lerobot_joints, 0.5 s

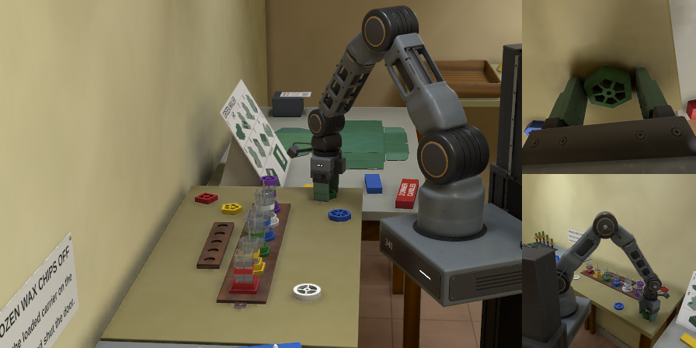R joints 72 33 112 0 35 -31, 191 -402 12, 1 0 -100, -66 -75 0, 62. Torso joints 496. Base. Camera 955 1569 758, -27 -91 -31, -95 30 -3
{"j1.pos": 72.1, "j2.pos": 32.6, "j3.pos": 112.2, "j4.pos": 0.5, "j5.pos": 35.1, "j6.pos": -31.4, "grip.pos": 66, "t1.pos": 496.1, "forward.pos": 0.0, "left.pos": 0.0, "turn_left.pos": 0.0}

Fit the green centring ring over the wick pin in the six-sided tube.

{"j1.pos": 72.1, "j2.pos": 32.1, "j3.pos": 112.2, "j4.pos": 0.5, "j5.pos": 35.6, "j6.pos": -31.4, "grip.pos": 41, "t1.pos": 496.1, "forward.pos": 0.0, "left.pos": 0.0, "turn_left.pos": 0.0}
